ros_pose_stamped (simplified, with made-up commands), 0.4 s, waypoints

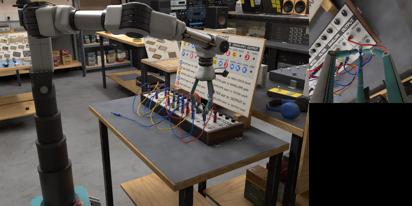R 633 -375 125, 0 0 -100, -90 -43 0, 16, tips 0 -15 199, 12 7 199, -13 8 199. Base. Camera -19 -1447 607, 34 88 -34, 93 -37 -2
pose: {position: {x: 0.6326, y: -0.3751, z: 0.1247}, orientation: {x: -0.846, y: 0.533, z: 0.000, w: 0.000}}
gripper: {position: 0.0163}
thumb: {thumb_x: 0.0000, thumb_y: -0.0154, thumb_z: 0.1990}
index: {index_x: 0.0117, index_y: 0.0066, index_z: 0.1992}
middle: {middle_x: -0.0127, middle_y: 0.0076, middle_z: 0.1991}
base: {forward: 0.0000, left: 0.0000, turn_left: 0.000}

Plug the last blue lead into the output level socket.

pose: {position: {x: 0.6322, y: -0.3744, z: 0.1326}, orientation: {x: -0.846, y: 0.533, z: 0.000, w: 0.001}}
gripper: {position: 0.0260}
thumb: {thumb_x: 0.0000, thumb_y: -0.0187, thumb_z: 0.1995}
index: {index_x: 0.0173, index_y: 0.0104, index_z: 0.1996}
middle: {middle_x: -0.0160, middle_y: 0.0093, middle_z: 0.1993}
